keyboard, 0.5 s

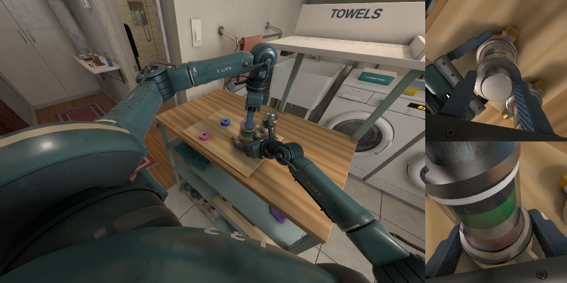R 135 410 444, -42 49 77, 87 -1 49, 77. L 136 301 443, 0 100 0, 25 0 97, 47. Base. Camera 439, 0 68 74, 100 0 0

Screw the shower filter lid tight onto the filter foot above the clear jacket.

R> x10 L> a1 x47
